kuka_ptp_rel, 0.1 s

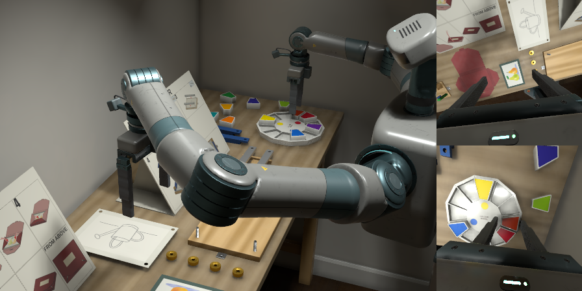R joints 77 68 -72 76 -96 94 -2, 599 -617 60, 1 0 -100, 15 -99 0, 65. L joints 138 63 -121 105 113 -97 39, 514 423 279, 0 0 -100, 0 -100 0, 128. Torso joints 617. Base. Camera -204 1402 1052, 43 -77 -47, -87 -49 2

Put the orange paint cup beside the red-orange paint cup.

R: PTP_REL {A1 1.29, A2 -2.75, A3 -1.06, A4 -2.26, A5 -0.28, A6 -0.06, A7 1.27}
L: PTP_REL {A1 -0.09, A2 0.07, A3 -0.05, A4 0.14, A5 -0.10, A6 0.14, A7 0.05}
SET_torso({t1 1.5})
